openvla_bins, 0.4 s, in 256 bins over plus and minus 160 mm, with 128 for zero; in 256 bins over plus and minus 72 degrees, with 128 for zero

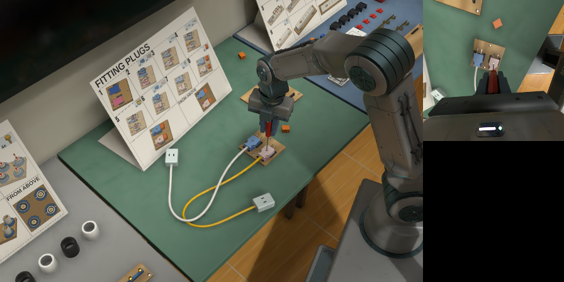R 157 -32 1411, 2 65 76, 92 29 -27, 20. Base. Camera 1932, -2 -65 -76

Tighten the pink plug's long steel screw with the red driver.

128 128 128 129 165 172 34 128 128 128
